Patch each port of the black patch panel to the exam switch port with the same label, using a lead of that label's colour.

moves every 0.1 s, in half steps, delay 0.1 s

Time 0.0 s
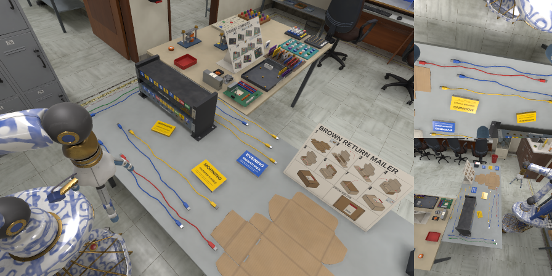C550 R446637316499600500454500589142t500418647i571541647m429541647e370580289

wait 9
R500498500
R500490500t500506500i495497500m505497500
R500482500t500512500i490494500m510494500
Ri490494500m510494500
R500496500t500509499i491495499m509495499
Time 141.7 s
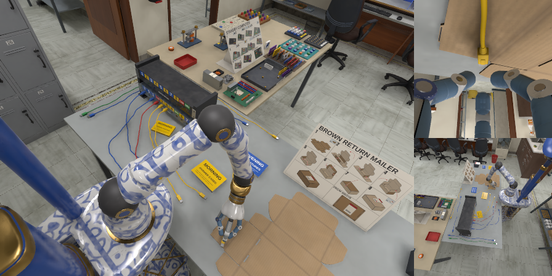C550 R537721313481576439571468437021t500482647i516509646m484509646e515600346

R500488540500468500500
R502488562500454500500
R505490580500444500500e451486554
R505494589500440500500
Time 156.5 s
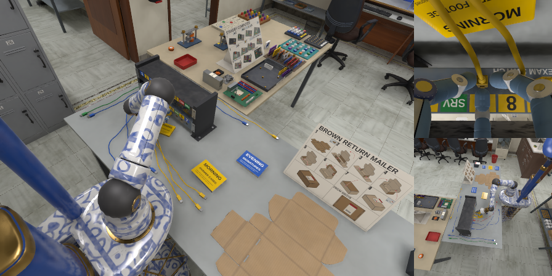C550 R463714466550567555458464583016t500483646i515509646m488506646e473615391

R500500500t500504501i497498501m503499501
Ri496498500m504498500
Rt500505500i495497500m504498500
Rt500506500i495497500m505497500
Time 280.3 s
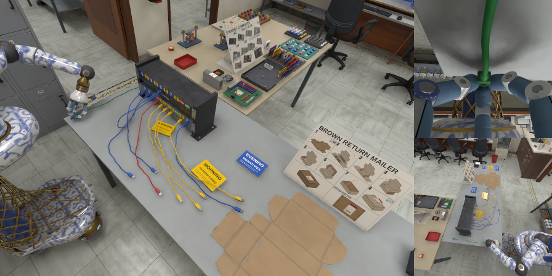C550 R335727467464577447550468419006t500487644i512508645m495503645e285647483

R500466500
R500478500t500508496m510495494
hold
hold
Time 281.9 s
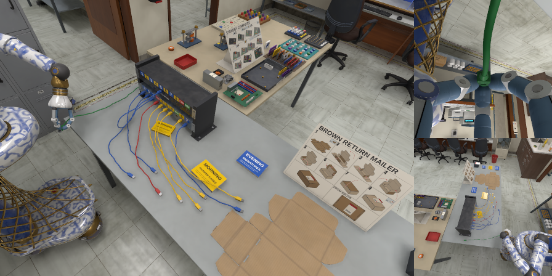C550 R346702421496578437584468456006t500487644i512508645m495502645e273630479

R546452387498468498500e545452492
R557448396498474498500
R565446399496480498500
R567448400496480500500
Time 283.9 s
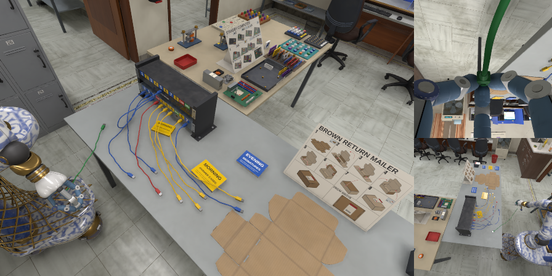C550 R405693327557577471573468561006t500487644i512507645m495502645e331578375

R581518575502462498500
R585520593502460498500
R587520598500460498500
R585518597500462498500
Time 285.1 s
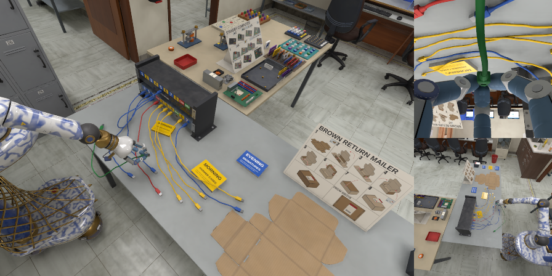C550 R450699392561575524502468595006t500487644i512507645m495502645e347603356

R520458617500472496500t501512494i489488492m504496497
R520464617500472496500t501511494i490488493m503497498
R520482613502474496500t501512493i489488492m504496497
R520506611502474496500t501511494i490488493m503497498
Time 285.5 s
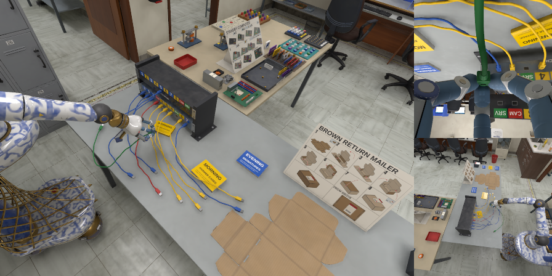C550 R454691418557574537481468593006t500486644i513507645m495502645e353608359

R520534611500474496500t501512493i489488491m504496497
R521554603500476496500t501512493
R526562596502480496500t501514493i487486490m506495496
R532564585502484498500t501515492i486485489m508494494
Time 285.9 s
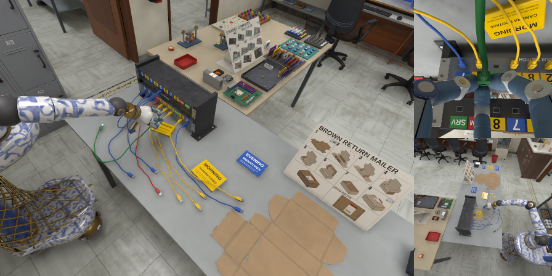C550 R458699442550572547463468587006t500487644i513507645m495502645e363621367

R536560569500492498500t501516491i485485488m509493494
R538550553500498498500t501516491
R537538543500500498500t501516491
R531526530t501515491
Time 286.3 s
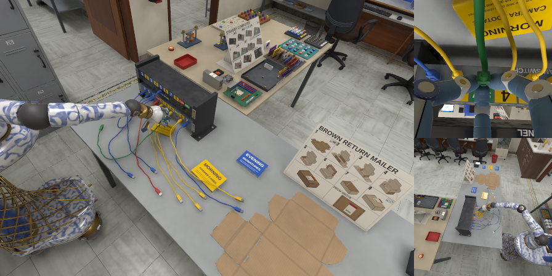C550 R466711456547572551458468585006t500487644i513507645m495502645e371638380

R520512519
R509504507t501513493i487486491m504496497
Rt501510495i490488493m502497498
Rt501511494
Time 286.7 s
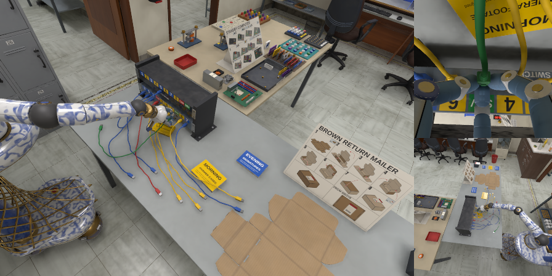C550 R469714460548572551458468585006t500487644i513507645m495502645e373645387

Rt501511494
Rt501511494i490487492
R504500502502500500500
R509500507504500502500
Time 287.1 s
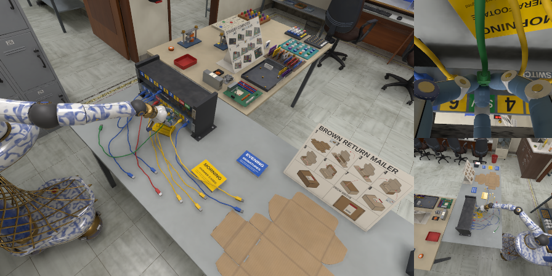C550 R470713460548571551458468585006t500487644i513507645m495502645e373645387

R513500510506500503500
R512500514506500503500
R513500512506500501500
R513502512
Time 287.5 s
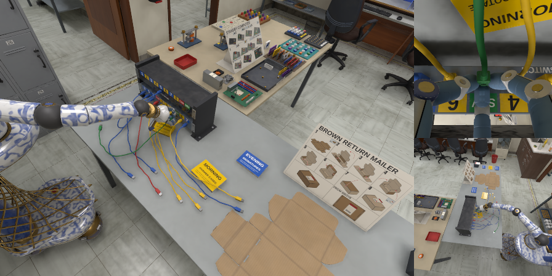C550 R472714463546570554458464583006t500487644i513507645m495502645e374649390

R511500511
R507500507
R505500507t501513493i487487490m504497497
Rt501514492i485486489m506496496
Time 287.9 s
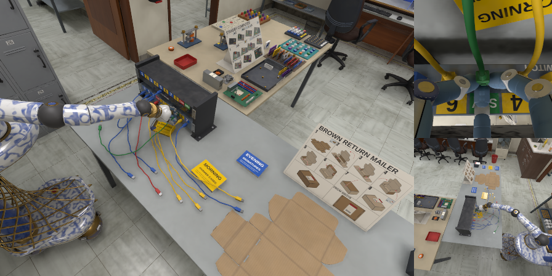C550 R474714464546570554458463583006t500486644i514506645m495501645e374652394

Rt501516491i483485488m508494495
Rt501516491
Rt501516491
R500500500t501508496i491492495m504497498
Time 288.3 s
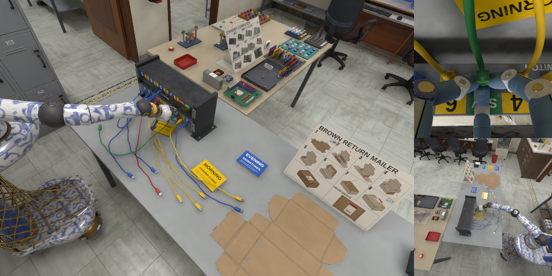C550 R474714464546570554458463583006t500487644i514506645m496501645e374652395

R498500498t500499500i499500500m500501500
R497500496i501500500m499501500
R497500496t500498500i502500500m498501500
R495500493
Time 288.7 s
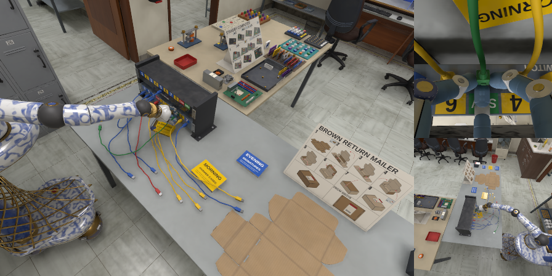C550 R474714464547570555458463583009t500485645i515508645m494502645e374651394

R491500489m499500499
R488500486i500499499
R485502488
R489502491
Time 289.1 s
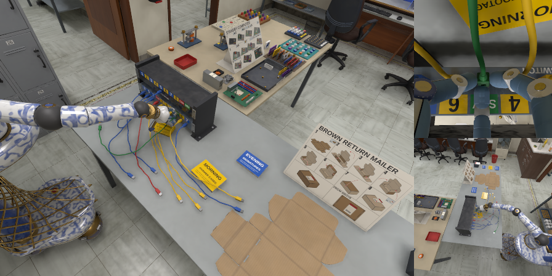C550 R472714462547570554458463583011t500484645i516508645m493502645e374650390

R495500495
Rt500500501i499500501m496503501
Ri500501501m492506501
Rt500499502i500502502m492506502
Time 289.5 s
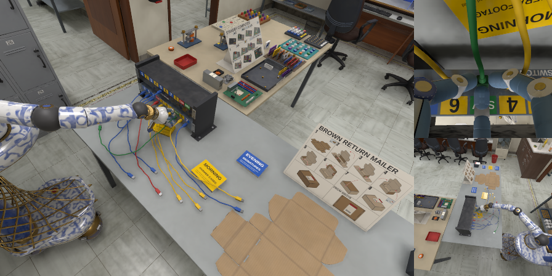C550 R470714461547570554458463583012t500484645i515507645m492503645e373648387

Rt500502501i498500501m502500501
Rt500503501i497499501m502499501
Rt500504500i496498500m504498500
R500500500t500504500i496498500m504498500
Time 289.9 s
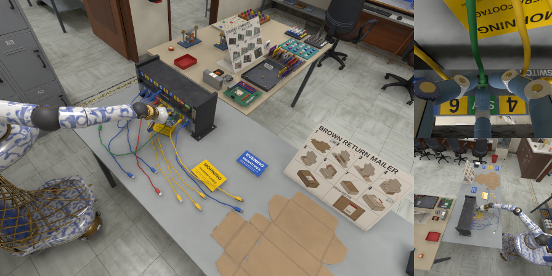C550 R470714461547570554458463583012t500485646i514508647m489506646e373648387

Rt500499500i496498500m504498500
Rt500499500i499500500m504498500
Rm504498500
Rt500506498i493496497m506497497
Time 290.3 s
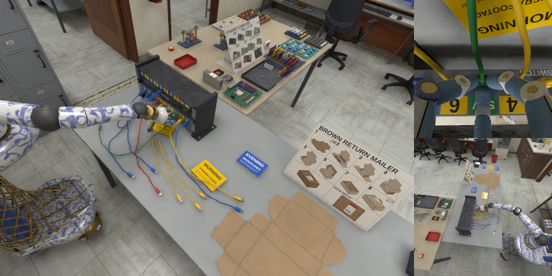C550 R470714461547570554458463583008t500485647i512506647m493504647e373649387

Ri492496496m506496496
Rt500506498
R502500502
R505502507m504498498
R509502511m503499498
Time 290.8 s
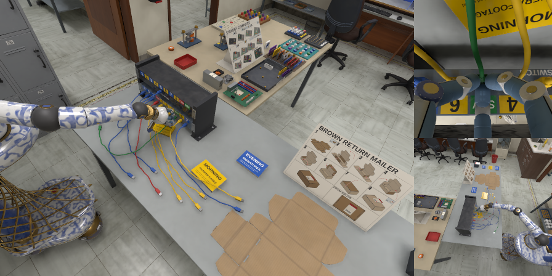C550 R470714461547570554458463583003t500487646i510505646m495502645e373648387

R510502517i493497497m503499499
R511502522t500505497m502499499
R511504524500500500500m503499499
R511506524
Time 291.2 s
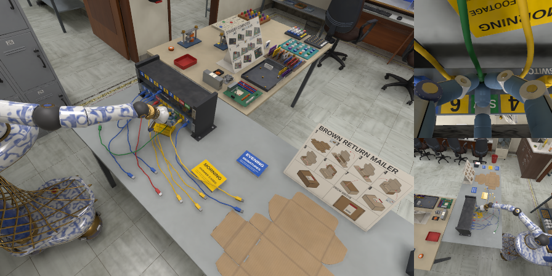C550 R471714461547570554459463583004t500486647i512504646m497501644e373649390

hold
hold
R509506523
R509508525
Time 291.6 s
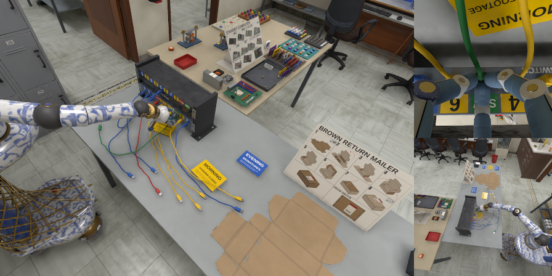C550 R472714462546571554460463584005t500484646i513503646m498500643e374649391

R509508525
Rt500510496i490494495m502499499
R500508512
Rt500512496i490492494m504498498
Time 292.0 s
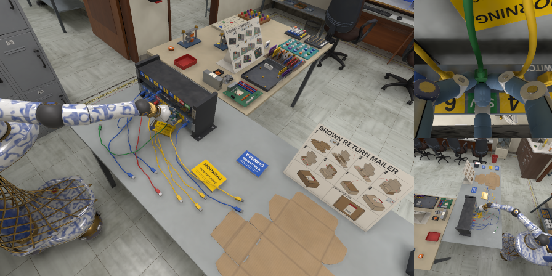C550 R473714464547570554459463583004t500484647i511506647m498500643e374650393

Rt500513495i489491493m505498497
Rt500514494i488490492m506497496
R502502502500500500500i487489492m507496496
Rt500515493i486489491m508496495
Rt500516493i485487490m508496495
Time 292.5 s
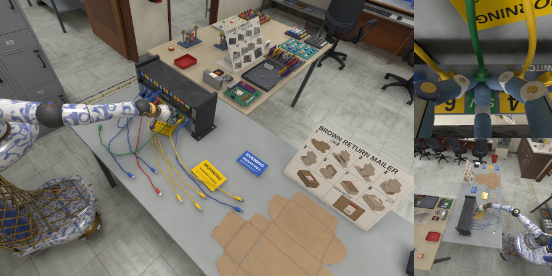C550 R473714464547570554459463583003t500484647i511506647m499500642e374650393

Rt500516492i484486489m509496495
R500500500t500517491i483485487m509496494
Rt500518491i482484487m509495494
Rt500518490i481483485m510495493
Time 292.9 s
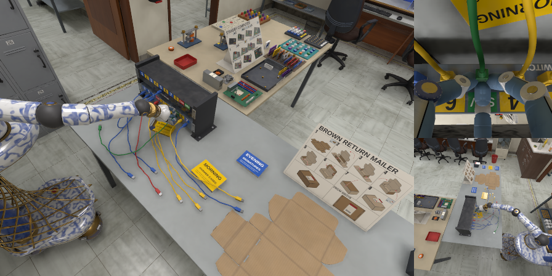C550 R473713464547570554459463583003t500485647i511507647m500499642e374650392

Rt500519489i480482484
R500500500
Rt500521488i479480482m510496493
Rt500522488i478479481m511496493
Rt500522487i478478480m511495493
Rt500523486i477478478m511495492
Rt500513493i485488490m506497496
Rt500501500i499499500m500501500
Rt500499500i501500500m498501500
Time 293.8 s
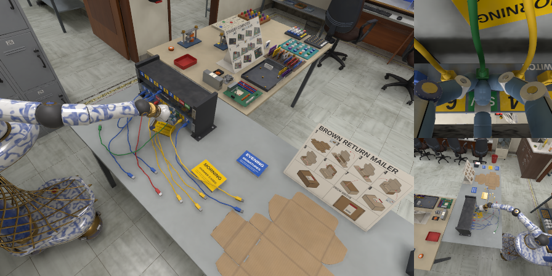C550 R473713464547570554459463583004t500486647i510507647m503498640e374650392

Rt500498500i502500500m497501501
Rt500498500i503500500m497502501
Rt500497500i503500500m497502501
Rt500494500i507502500m488507503
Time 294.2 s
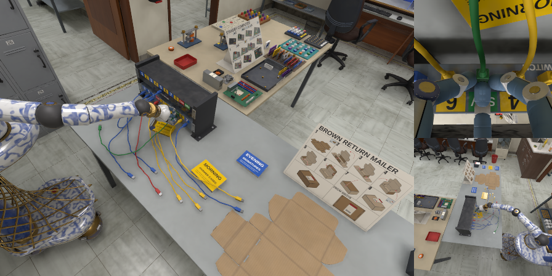C550 R473713464547570554459463583006t500483647i512509647m500499641e374650392

Rt500495499m486508504
Rt500499500i504501500m487508505
Rt500501500i501500500m491506504
R498500498t500502500
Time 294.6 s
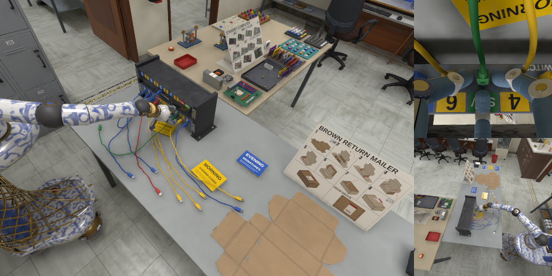C550 R473713463547570554459463583021t500479647i518510647m488506644e374650392

R493504493m494504502
R489506489t500503499i498499499m498501501
R488504484t500508497i491494496m508495497
R490502487t500518491i479488487m522487487
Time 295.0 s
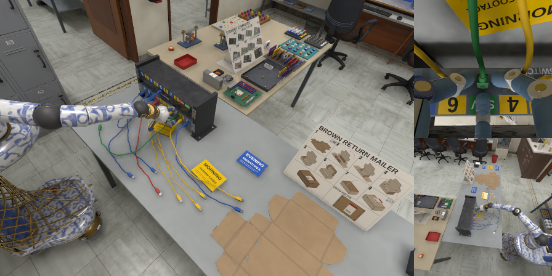C550 R471714462547570554459463583022t500481647i516510646m484510646e374649390

Rt500502501i499499501m501499501
Rt500505498i493496497m507496496
Rt500507497i490494494m509495495
Rt500495503i505503503m494504503
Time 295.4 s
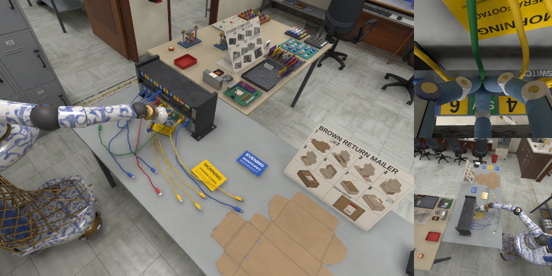C550 R470714460547570554459463583002t500489644i508504643m493504643e373648387

Rt500492504
Rt500491504
Rt500496502
R500498500t500500499
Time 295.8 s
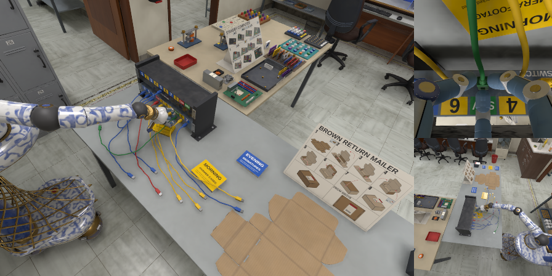C550 R470714460547570554459463583015t500482647i513507646m487507646e373648387

Rt500502499
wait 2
Rt500505500i496498500m504498500
hold
Rt500505500i495497500m504497500
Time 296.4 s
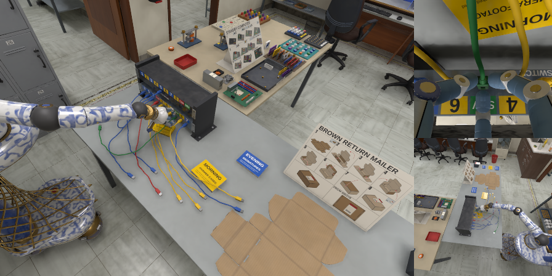C550 R470714460547570554459463583012t500486647i513507647m488507647e373648387

Rt500505500i495497500m504497500
Rt500501500i495497500m504497500
Ri500500499m505498500
Rm505498500
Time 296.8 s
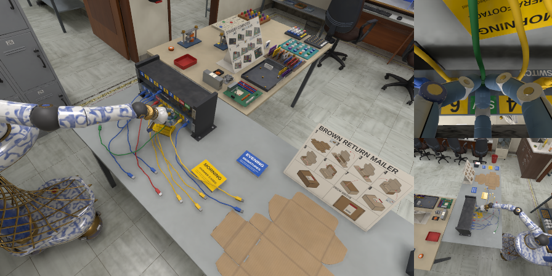C550 R470714460547570554459463583005t500488647i509505648m492504647e373647387

Rt500500499m505497500
Rt500507496i490494495m507496495
Rt500507497
R501502504
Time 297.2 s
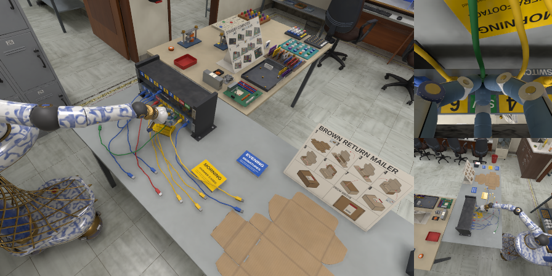C550 R470714460547570554459463583000t500490646i508504646m495503647e373647387

R507502507
R510502513
R512502520
R513504522
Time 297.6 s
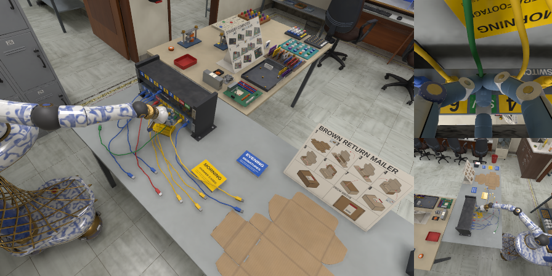C550 R470714461547570554459463584000t500491646i509502646m497503645e373648388

R515504526
R515506526
hold
hold
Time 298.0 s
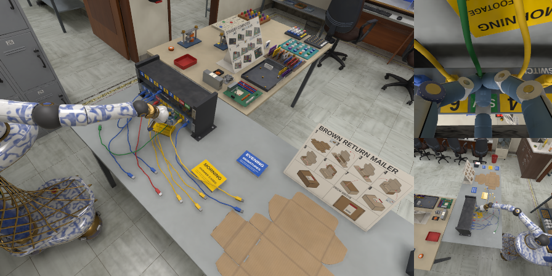C550 R471714461547571553460464584001t500490646i510502646m496502645e374648390

R515506528
R514506530
R514508532
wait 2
R516508534
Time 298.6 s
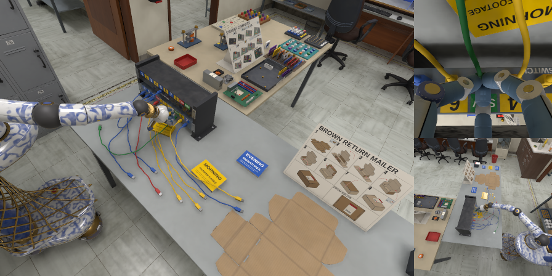C550 R471713461547571552460464584001t500489646i510501646m497502645e374648391

R518508536
hold
hold
R518510536
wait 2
